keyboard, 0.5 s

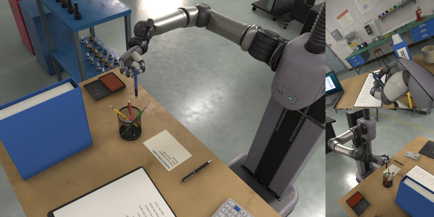R -63 577 704, 40 24 -88, -91 7 -40, 1, tips 14 28 90, 16 45 92, 6 37 53, -9 36 47. Camera 844, 2 71 70, 100 -3 0

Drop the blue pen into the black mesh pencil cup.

> a6 f1 s8 k1 x1 middle 0 0 1
